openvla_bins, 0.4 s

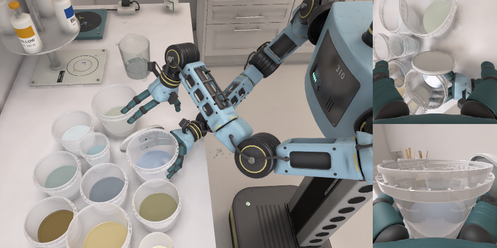R -92 104 940, -76 51 -41, -65 -60 47, 112, tips 19 -69 127, 19 71 127, -19 67 129, -19 -66 129. L -104 -36 921, -42 60 68, 73 -21 65, 112, tips 19 87 118, 19 -88 118, -19 -88 118, -19 88 118. Camera 874, 0 -62 -78

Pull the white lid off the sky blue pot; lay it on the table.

128 128 128 128 128 128 248 128 128 128 128 128 128 128 128 128 128 128 128 123 136 138 119 130 123 255 128 128 128 128 128 128 128 128 128 128 128 128
